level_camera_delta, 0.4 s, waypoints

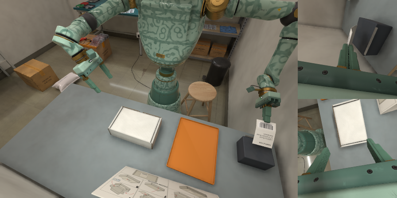R -210 418 464, 44 88 -16, -35 0 -94, 88. L 520 562 349, -30 35 -89, 12 94 33, 0. Base. Camera 1534, -2 75 66, 100 3 0

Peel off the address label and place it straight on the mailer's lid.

R500500500 L500489503500501500499 B500500500
